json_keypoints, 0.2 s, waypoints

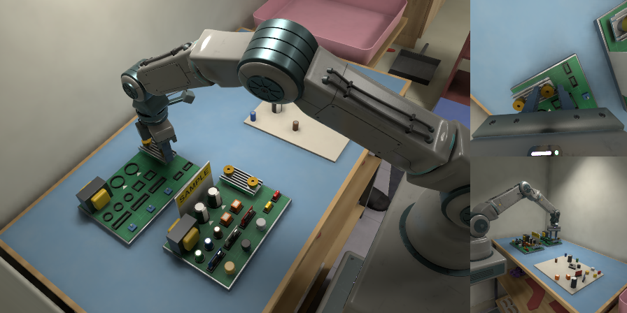R 695 82 58, 0 -1 -100, -89 46 0, 35. Base. Camera 164 503 774, 39 -52 -76, -84 -54 -6
{"arm": {"points": [695.5, 82.4, 178.1, 719.4, 69.1, 58.1, 670.7, 94.5, 58.2]}, "base": [0.0, 0.0, 0.000]}

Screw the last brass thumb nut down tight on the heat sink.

{"arm": {"points": [695.1, 82.1, 177.7, 724.4, 77.5, 57.6, 665.2, 86.3, 57.8]}, "base": [0.2, 0.0, -0.001]}
